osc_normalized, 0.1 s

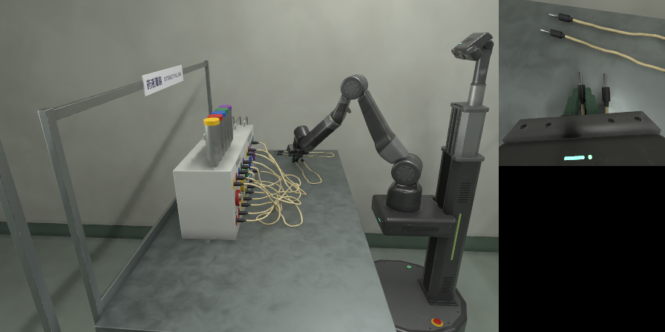R 551 -358 16, 17 -55 -82, -96 -30 0, 12. Base. Camera 566 1484 686, 12 -93 -36, -99 -11 -5

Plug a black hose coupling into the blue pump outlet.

[0.000, -0.002, 0.031, 0.000, 0.000, 0.000, 1.00, 0.000, 0.000, 0.000]
